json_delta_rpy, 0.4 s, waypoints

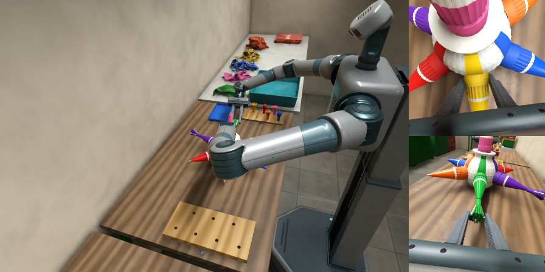R 593 -276 70, -12 87 -48, 99 14 0, 37. L 538 104 66, 5 -26 -97, -98 -18 -1, 56. Base. Camera 285 1012 930, 31 -75 -59, -94 -34 -5

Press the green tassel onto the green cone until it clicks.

{"right": {"position": {"x": -0.9, "y": 5.5, "z": -0.1}, "grip": 0.39}, "left": {"position": {"x": 1.1, "y": 2.3, "z": 1.1}, "rotation": {"roll": 0.1, "pitch": 0.5, "yaw": 0.7}, "grip": 0.38}, "base": {"forward": 0.0, "left": 0.1, "turn_left": 0.0}}
